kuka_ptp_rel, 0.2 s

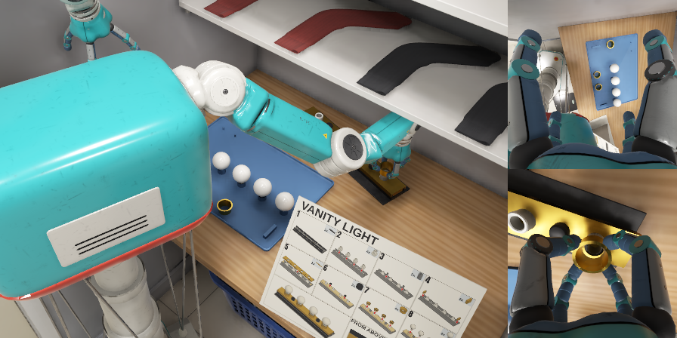R joints -31 44 55 55 56 -78 130, -31 -789 75, 10 -3 -99, -91 40 -11, 37, tips 0 -26 122, 25 0 122, 0 24 122, -25 0 122. L joints 153 18 -97 99 130 -52 -113, 271 -141 510, 32 -19 -93, 78 -50 37, 126, tips 0 73 123, 73 0 123, 0 -73 123, -73 0 123. Torso joints 649. Base. Camera -698 70 1157, 58 -36 -73, -51 -86 2

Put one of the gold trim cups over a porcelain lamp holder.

R: PTP_REL {A1 0.55, A2 0.02, A3 -0.25, A4 -1.16, A5 -0.19, A6 0.67, A7 -0.59}
R: GRIP(21.9)
R: SET_middle({middle_x 1.0, middle_y 0.1, middle_z 0.3})
L: PTP_REL {A1 -0.01, A2 -0.04, A3 0.00, A4 -0.06, A5 0.01, A6 -0.02, A7 -0.02}
